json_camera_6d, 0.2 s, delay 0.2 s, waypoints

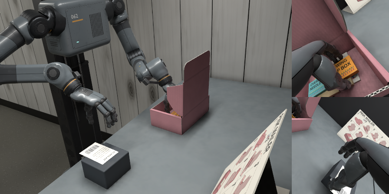R -155 81 956, 23 90 37, 90 -5 -42, 78, tips 17 -1 124, 28 94 125, 6 94 125, -17 94 121. L 130 74 1184, 6 93 36, -79 -18 59, 62, tips 17 -8 124, 27 -87 125, 6 -86 124, -16 -86 121. Base. Camera 627, -8 -90 -43
{"right": {"position": [-0.155, 0.081, 0.956], "rotation": [0.362, -0.430, 0.827, 0.904, -0.054, -0.424], "gripper": 0.078, "thumb": [0.017, -0.001, 0.124], "index": [0.028, 0.094, 0.125], "middle": [0.006, 0.094, 0.125], "ring": [-0.017, 0.094, 0.121]}, "left": {"position": [0.130, 0.074, 1.184], "rotation": [-0.613, 0.315, -0.724, -0.788, -0.179, 0.589], "gripper": 0.062, "thumb": [0.017, -0.008, 0.124], "index": [0.027, -0.087, 0.125], "middle": [0.006, -0.086, 0.124], "ring": [-0.016, -0.086, 0.121]}, "base": [0.000, 0.000, 0.000]}

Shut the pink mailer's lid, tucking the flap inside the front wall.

{"right": {"position": [-0.155, 0.081, 0.956], "rotation": [0.362, -0.434, 0.825, 0.905, -0.050, -0.423], "gripper": 0.079, "thumb": [0.017, -0.001, 0.124], "index": [0.028, 0.094, 0.125], "middle": [0.006, 0.094, 0.125], "ring": [-0.017, 0.094, 0.121]}, "left": {"position": [0.127, 0.053, 1.174], "rotation": [-0.615, 0.312, -0.724, -0.786, -0.173, 0.594], "gripper": 0.064, "thumb": [0.017, -0.006, 0.124], "index": [0.027, -0.086, 0.125], "middle": [0.006, -0.086, 0.124], "ring": [-0.016, -0.086, 0.121]}, "base": [0.000, 0.000, 0.000]}
